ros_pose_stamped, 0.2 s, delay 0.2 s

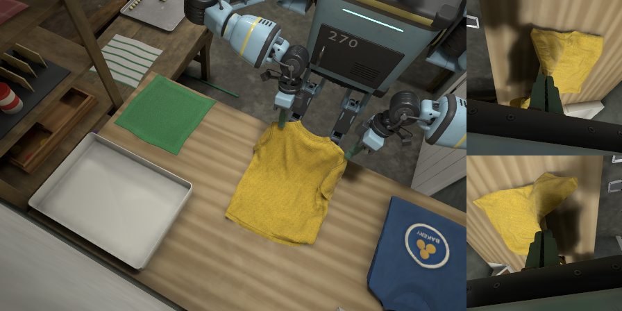R 391 -108 181, 30 15 -94, -95 0 -31, 2. L 395 117 183, 30 -24 -92, 95 0 31, 2. Base. Camera 961 -24 991, -43 -18 -89, -47 88 4
right_pose: {position: {x: 0.3907, y: -0.1084, z: 0.1811}, orientation: {x: -0.706, y: 0.688, z: -0.058, w: 0.161}}
right_gripper: {position: 0.0025}
left_pose: {position: {x: 0.3954, y: 0.1166, z: 0.1835}, orientation: {x: 0.708, y: 0.678, z: 0.027, w: 0.196}}
left_gripper: {position: 0.0018}
base: {forward: 0.0000, left: 0.0000, turn_left: 0.000}

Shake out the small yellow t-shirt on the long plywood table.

right_pose: {position: {x: 0.4528, y: -0.1072, z: 0.2493}, orientation: {x: -0.701, y: 0.675, z: -0.109, w: 0.204}}
right_gripper: {position: 0.0031}
left_pose: {position: {x: 0.4588, y: 0.1163, z: 0.2533}, orientation: {x: 0.705, y: 0.663, z: 0.074, w: 0.240}}
left_gripper: {position: 0.0000}
base: {forward: 0.0001, left: 0.0000, turn_left: 0.000}
